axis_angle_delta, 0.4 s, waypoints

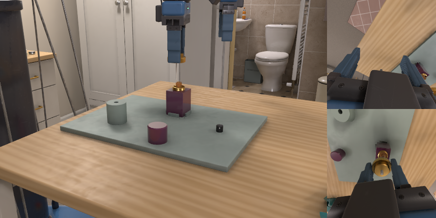R 459 73 957, 0 0 -100, -30 95 0, 42. L 482 331 981, 0 0 -100, 44 -90 0, 94. Camera 828 -617 1089, -48 82 -32, 86 50 -1

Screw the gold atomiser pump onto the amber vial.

right position: 0.4 0.5 0.0; rotation: 0.03 -0.14 0.99 3.5; gripper: 3.2
left position: 0.0 0.0 0.0
